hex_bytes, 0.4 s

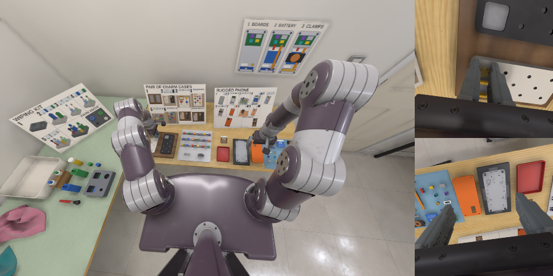R 264 658 313, 0 100 0, -100 0 6, 94. L -369 867 503, 0 100 0, -8 0 -100, 17. Base. Camera 1709, 0 88 48, 100 0 0

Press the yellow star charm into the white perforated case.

8057FA7FF80080080000080980382E800800800FFF800800800
